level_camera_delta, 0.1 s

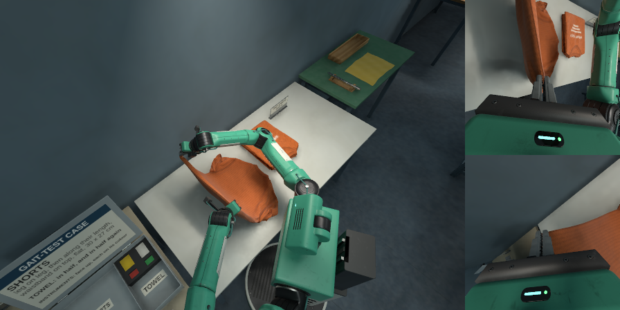R -308 1061 743, -67 72 17, 73 61 32, 3. L -48 1050 438, 15 79 60, 79 -46 41, 4. Base. Camera 2240, -3 82 56, 100 4 0

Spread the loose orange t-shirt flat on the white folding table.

R493512493499502499502 L493512493497502503496 B500500500
